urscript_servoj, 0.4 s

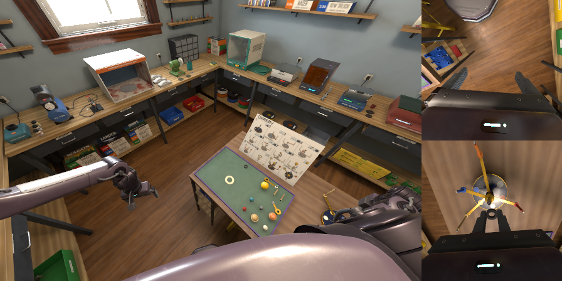R joints 2 17 86 78 -10 -96 -109, 123 -690 168, 0 1 -100, -55 84 0, 24. L joints 76 42 -113 87 -57 -9 134, 458 232 140, 0 0 -100, 0 100 0, 110. Torso joints 925. Base. Camera 130 -23 854, 64 -17 -75, -26 -97 0
servoj([0.0426, 0.2979, 1.5031, 1.3623, -0.1805, -1.6687, -1.9042]) # right
rq_move(199) # right
servoj([1.3246, 0.7356, -1.9753, 1.5201, -0.9893, -0.1560, 2.3468]) # left
rq_move(0) # left
set_torso([0.925])
set_base([0.000, 0.000, 0.0000])

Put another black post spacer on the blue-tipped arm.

servoj([0.0355, 0.3038, 1.5061, 1.3402, -0.1823, -1.6465, -1.9063]) # right
rq_move(255) # right
set_base([0.000, 0.000, -0.0001])
